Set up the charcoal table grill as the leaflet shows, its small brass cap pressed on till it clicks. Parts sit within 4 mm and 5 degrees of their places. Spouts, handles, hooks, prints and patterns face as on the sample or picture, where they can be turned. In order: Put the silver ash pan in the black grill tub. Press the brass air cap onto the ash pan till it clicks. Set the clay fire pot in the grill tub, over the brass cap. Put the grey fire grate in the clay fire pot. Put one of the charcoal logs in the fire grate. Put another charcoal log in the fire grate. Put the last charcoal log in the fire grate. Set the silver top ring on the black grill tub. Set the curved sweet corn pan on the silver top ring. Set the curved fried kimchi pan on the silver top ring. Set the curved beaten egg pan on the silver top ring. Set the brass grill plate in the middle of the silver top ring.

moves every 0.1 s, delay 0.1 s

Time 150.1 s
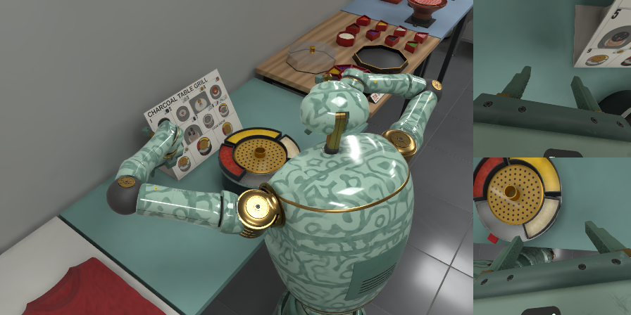C542 R570722551454586521541500591110e663694553 L440747518475592531577499564072e437687430

hold
hold
hold
hold
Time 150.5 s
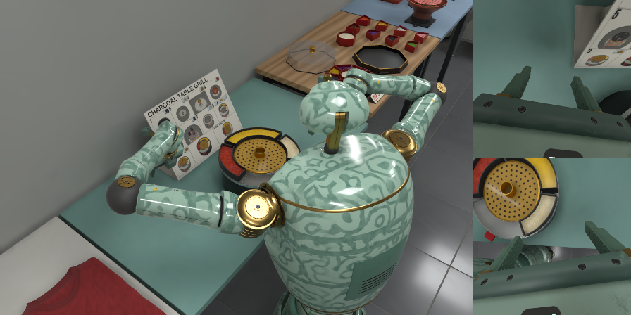C542 R572722551455587521541500591110e666694552 L440747518475592531577499564072e437687430

hold
hold
hold
hold
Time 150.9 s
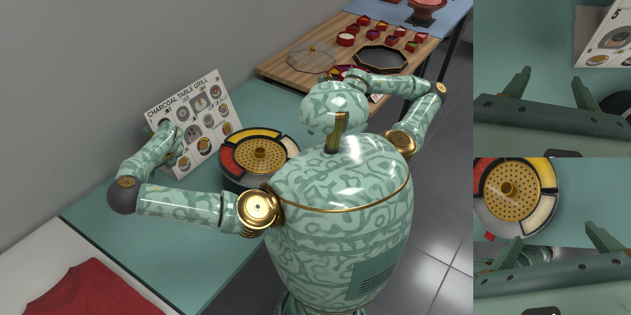C542 R572722552455587521541500591110e666694552 L440747518475592531577499564072e437687430

hold
hold
hold
hold
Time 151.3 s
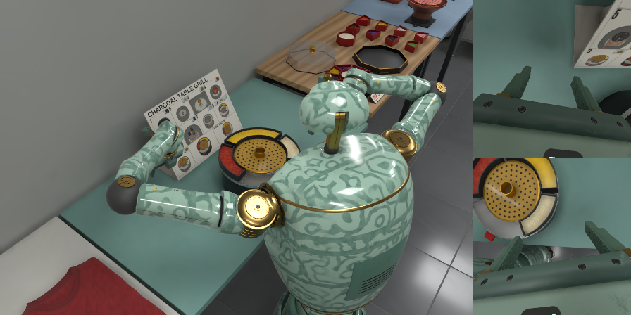C542 R572722552455587521541500591110e666694552 L440747518475592531577499564072e437687430

done
